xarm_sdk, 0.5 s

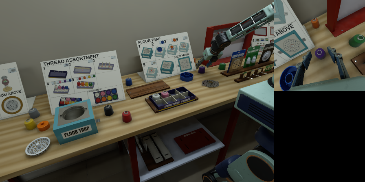R 634 -166 860, 60 -15 -79, -25 -97 -1, 68. Base. Camera -217 626 1339, 81 -26 -52, -35 -93 -8
arm.set_servo_cartesian([634.4, -166.2, 860.1, -179.4, -38.0, -15.0])
arm.set_gripper_position(417)
base.move(0.0, 0.0, 0.0)

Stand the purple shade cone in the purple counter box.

arm.set_servo_cartesian([635.2, -166.5, 858.9, -179.7, -38.5, -15.2])
arm.set_gripper_position(183)
base.move(0.1, 0.0, 0.0)
